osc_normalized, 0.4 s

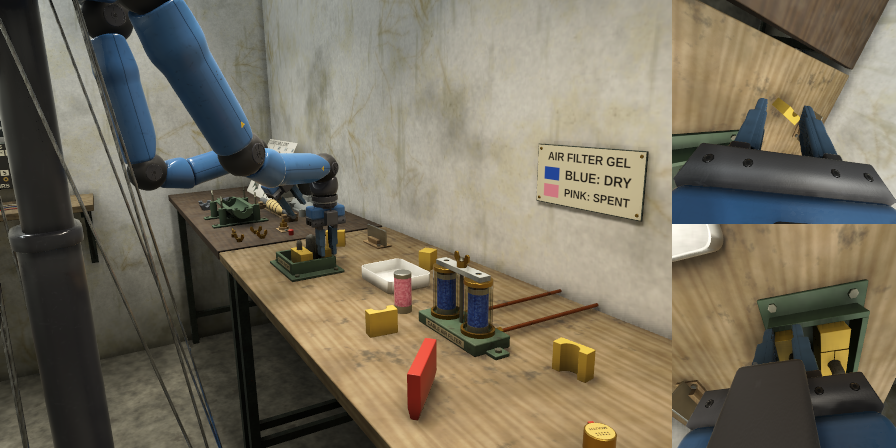R 527 30 58, -1 0 -100, -99 10 1, 23. L 566 291 134, 56 8 -83, 82 6 56, 42. Base. Camera -126 -1165 451, 48 84 -23, 86 -51 -5

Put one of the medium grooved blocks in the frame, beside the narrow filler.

[0.002, 0.001, -0.022, 0.000, 0.000, 0.000, 1.00, 0.000, 0.000, 0.000, 0.000, 0.000, 0.000, 0.10, 0.000, 0.000, 0.000]
